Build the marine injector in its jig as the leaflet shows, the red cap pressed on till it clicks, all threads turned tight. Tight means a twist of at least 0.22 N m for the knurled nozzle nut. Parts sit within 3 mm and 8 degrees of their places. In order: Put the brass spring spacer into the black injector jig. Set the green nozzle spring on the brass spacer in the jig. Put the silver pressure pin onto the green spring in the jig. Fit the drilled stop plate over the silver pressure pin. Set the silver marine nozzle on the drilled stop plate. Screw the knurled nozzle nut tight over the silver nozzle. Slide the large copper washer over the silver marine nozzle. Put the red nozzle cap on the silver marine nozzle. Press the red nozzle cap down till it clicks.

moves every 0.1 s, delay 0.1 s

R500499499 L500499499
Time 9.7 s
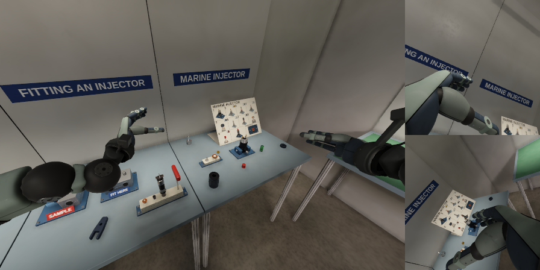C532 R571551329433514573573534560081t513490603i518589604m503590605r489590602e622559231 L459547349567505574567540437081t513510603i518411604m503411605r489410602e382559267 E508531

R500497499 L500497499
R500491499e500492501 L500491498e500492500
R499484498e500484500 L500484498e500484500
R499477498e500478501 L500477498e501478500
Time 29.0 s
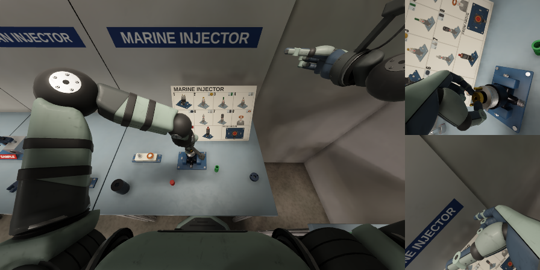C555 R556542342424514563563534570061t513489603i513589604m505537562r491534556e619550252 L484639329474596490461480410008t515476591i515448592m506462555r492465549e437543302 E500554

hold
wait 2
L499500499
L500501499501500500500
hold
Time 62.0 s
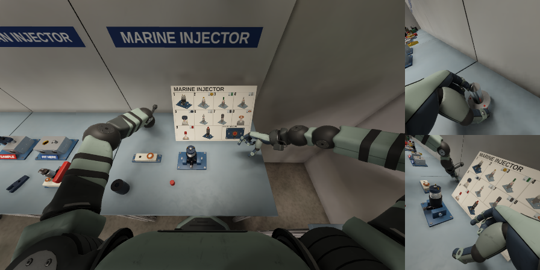C555 R544631322451582471449500586036t512506604i513572606m505537562r492534555e615553265 L414662394512583554597501478022t513486604i513439605m505462553r492465547e424586305 E500554

hold
L500497498e495507497
L500488499500505500500e485498495
L499478499500512500500
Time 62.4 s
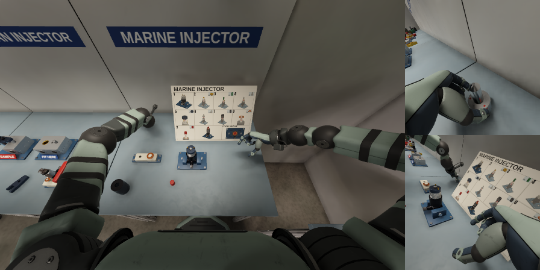C555 R544630322451582471449500586036t512506604i513572606m505537562r492534555e615553265 L414660393513583554597501475022t512486604i513439605m505462553r492465547e419587303 E500554

L499465498501520500500
L501460495500526500500
L504458492500530500500
L508460491500533500500
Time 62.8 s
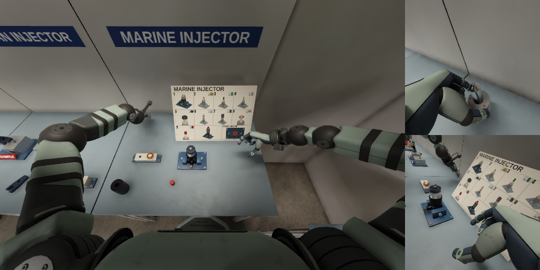C555 R544630322451582471449500586036t512506604i513572606m505537562r492534555e616553265 L415646392530584546583501444022t512486604i513439605m505462553r492465547e404574296 E500554

R500499499 L512465488500534500500
L516469487501533500500
L519475483500533500500
L522480481500534500500
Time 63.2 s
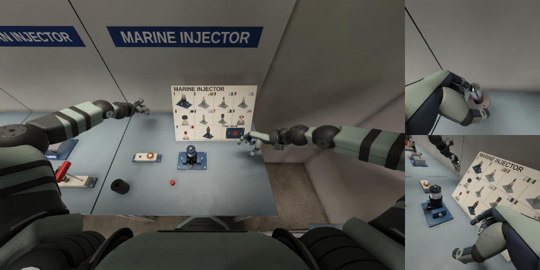C555 R544630322451582471449500586036t512506604i513572606m505537562r492534555e616553266 L423632385549584524541502409022t512486604i513439605m505462553r492465547e394566288 E500554

L524485478500534500500t504477495r500499500
L527489476500533500500
L529491475500533500500
L530491475500533500500
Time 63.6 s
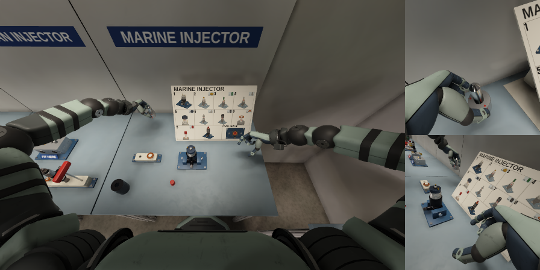C555 R544630322451582471449500586036t512506604i513572606m505537562r492534555e616553266 L435628375554584498493502400022t514486605i513439605m505462553r492464547e392563285 E500554

L530491475499533500500
L530491475499533500500
L530491475500533500500
L530491475500534500500
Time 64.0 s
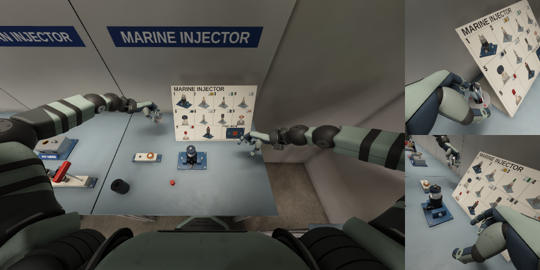C555 R544630322451582471449500586036t512506604i513572606m505537562r492534555e616553266 L445626365547585476453501412022t514486605i513439605m505462553r492464547e397560289 E500554

L530491474499534500500
L531491474499533500500
L531491474500533500500
L531491473500533500500
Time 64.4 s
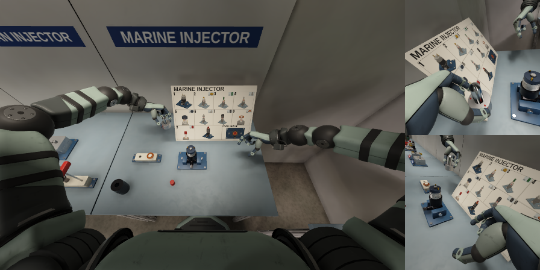C555 R544630322451582471449500586036t512506604i513572606m505537562r492534555e615553266 L458623354529585457417500444022t514486605i513439605m505462553r492464547e407557296 E500554

L531491473499533500500
L531492473499533500500
L531492473500533500500
L531494473500533500500t501477494
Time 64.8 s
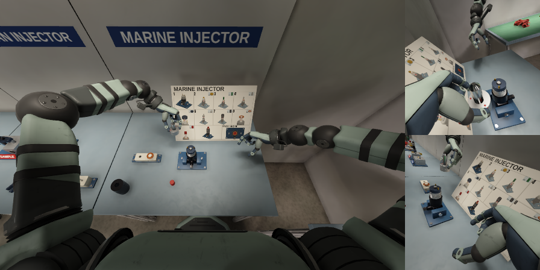C555 R544630322451582471449500586036t512506604i513572606m505537562r492534555e615553265 L471620341502585447400499496022t514486605i513439605m505462553r492464547e421553302 E500554

L530496473500532500500
L529499473499532500500
L525505476499531500500
L521511479500528500500
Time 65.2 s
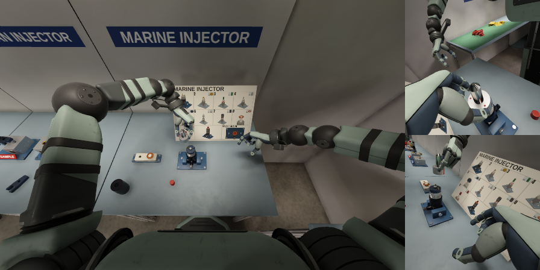C555 R544630322451582471449500586036t512506604i513572606m505537562r492534555e615553266 L482621332477584452409499541022t513486605i513439605m505462553r492464547e438552306 E500554

L514516485500521500500
L507518491500514500500e526512503
L501513496500507500500
L499504498
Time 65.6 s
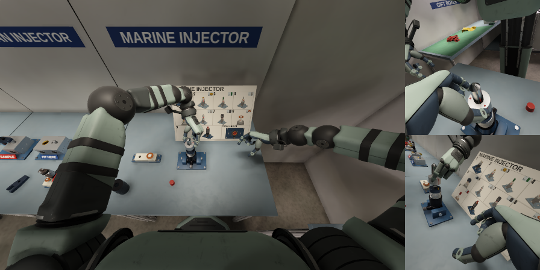C555 R544630322451582471449500586036t512506604i513572606m505537562r492534555e615553266 L485627329468584457418498557022t513486605i513439605m505462553r492464547e449556307 E500554

hold
hold
L499500499
L500502499500499500500
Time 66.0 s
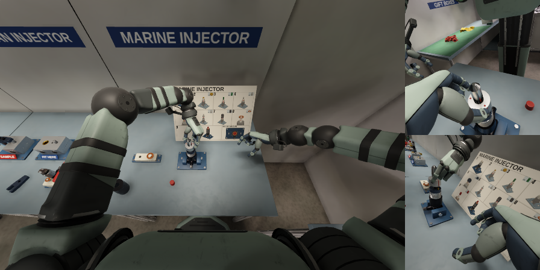C555 R544631322451582471449500586036t512506604i513572606m505537562r492534555e615553266 L485628329468584457418498557022t513486605i513439605m505462553r492464547e449556307 E500554

L500504498
L499504499
L499505499
L499504499
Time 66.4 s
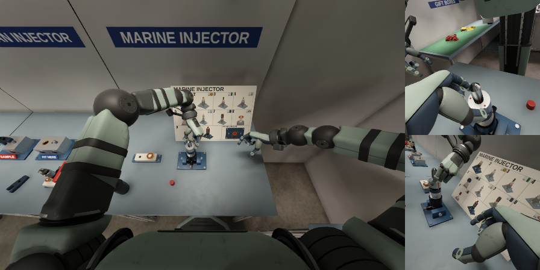C555 R544631322451582471449500586036t512506604i513572606m505537562r492534555e615553266 L485631329469584456417498556022t513486605i513439605m505462553r492464547e449558307 E500554

L499502498
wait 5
L498500499
hold
hold
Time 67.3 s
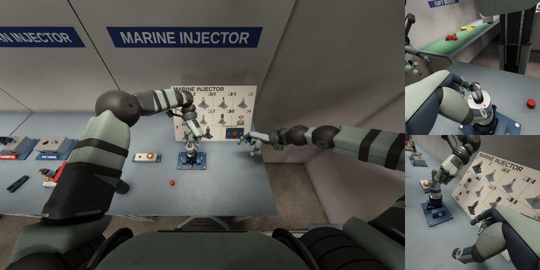C555 R544631322451582471449500586036t512506604i513572606m505537562r492534555e615553266 L485631329469584456417498556022t513485605i513439605m505462553r492464547e449559307 E500554

L499501499t502483497i502517496
Lt500494499i500506499
L499500498t499500500i500499500
L499497499t500501500
L501487503501499500500
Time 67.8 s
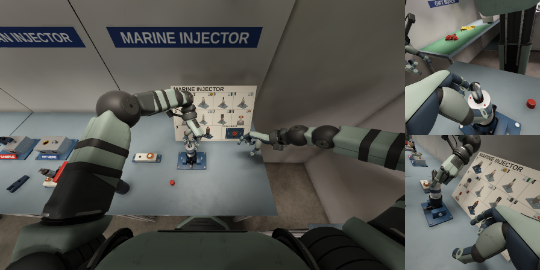C555 R544631322451582471449500586036t512506604i513572606m505537562r492534555e615553266 L485631329469584456417498556025t513487605i513437606m505462553r492464547e449559307 E500554

L500476505503498499500t500501500i500499500
L489468500505496498500t500503500i500497500
L474467492507494498500t500505500i500494500m500501504r500501504
L461472483508492498500t500507500i500491500m500500505
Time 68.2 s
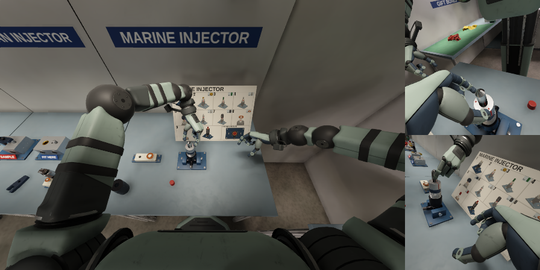C555 R544631322451582471449500586036t512506604i513572606m505537562r492534555e615553265 L483621330472587459415497552028t513489605i513435605m505462553r492464547e442547304 E500554

L454479477508491497500t499509500i499490500m500500505r500501504
L452485475508492497500t499510500i499489500m500500505r500501504
L451489475508492498500t500509500i500490500m500501504r500501504
L451495475509491498500t500506500e461476465
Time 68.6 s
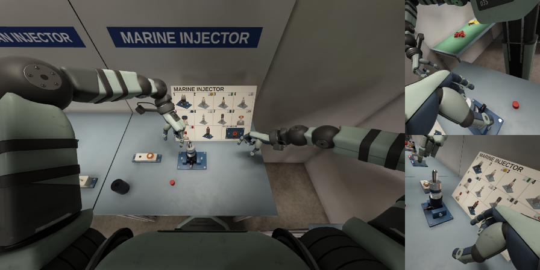C555 R544630322451582471449500586036t512506604i513572606m505537562r492534555e615553266 L462613321481593468408494539047t513501605i512420606m505463561r492466554e424530291 E500554

L452500474509491497500m500500502r500500502
L452506474508492497500r500500501
L452511475508492497500
L454518476508492498500
